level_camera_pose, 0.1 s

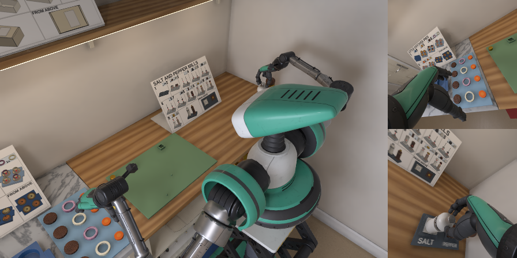R 391 849 1376, 1 100 -1, -64 2 77, 34, tips 15 22 125, 24 71 125, 6 72 125, -10 40 66, -21 39 60. L -296 798 520, 0 100 0, 88 0 -47, 96, tips 15 12 123, 21 -106 124, 4 -106 125, -13 -107 122, -28 -104 102. Base. Camera 1037, 0 65 76, 100 0 0
R598712594501600499436502577034t500500500i500500500m500500500r500500500l500500500 L426700380500600500588500453096t500500500i500500500m500500500r500500500l500500500 B500500500

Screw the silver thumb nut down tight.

R598712594501600500409501542034i500499500
